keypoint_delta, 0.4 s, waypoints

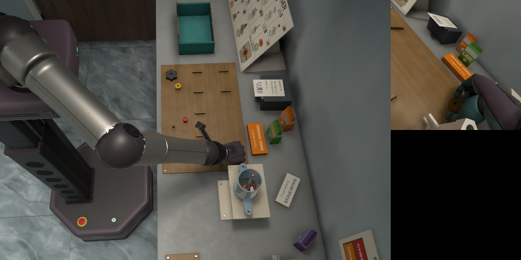R 140 1146 451, -1 100 6, 92 -1 39, 22, tips 15 21 124, 15 72 125, 6 43 74, -10 40 66, -21 39 59. Base. Camera 1163, 1 90 44, 100 -1 0

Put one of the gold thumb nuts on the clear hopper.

R500500500507499502494500497t500505500i500495500m500500500r500500500l500500499 B500500500
